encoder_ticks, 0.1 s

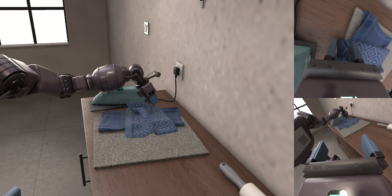R joints 53 37 -11 115 -60 68 -35, 537 -61 1164, -25 97 -7, 97 24 -8, 94. L joints -17 56 51 86 -115 72 20, 348 825 914, 44 24 -87, 77 -60 22, 35. Torso joints 185. Camera 832 -159 1395, -43 81 -39, 88 47 1
2654,2466,1928,3357,1364,2820,1653,94,1857,2687,2628,3023,738,2863,2280,35,185

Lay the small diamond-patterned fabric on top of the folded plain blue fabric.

2654,2466,1928,3357,1364,2820,1653,94,1858,2682,2623,3023,735,2857,2278,35,185
